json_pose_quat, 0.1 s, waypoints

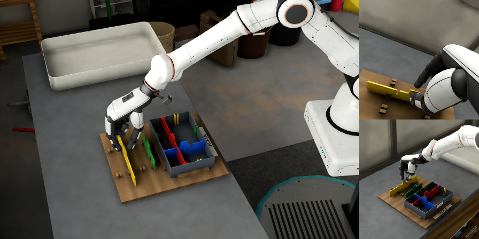R 820 24 85, 7 23 -97, 99 8 9, 3, tips 21 49 177, 22 85 178, 9 62 105, -14 57 93, -30 56 84. Base. Camera 745 1102 1175, -7 -73 -68, -100 9 0
{"arm": {"position": [0.820, 0.024, 0.085], "rotation": [0.052, -0.670, -0.733, -0.107], "gripper": 0.003, "thumb": [0.021, 0.049, 0.177], "index": [0.022, 0.085, 0.178], "middle": [0.009, 0.062, 0.105], "ring": [-0.014, 0.057, 0.093], "little": [-0.030, 0.056, 0.084]}, "base": [0.000, 0.000, 0.000]}

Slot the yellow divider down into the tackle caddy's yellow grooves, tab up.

{"arm": {"position": [0.820, 0.024, 0.077], "rotation": [0.051, -0.670, -0.733, -0.108], "gripper": 0.000, "thumb": [0.021, 0.054, 0.177], "index": [0.022, 0.080, 0.178], "ring": [-0.014, 0.057, 0.094]}}
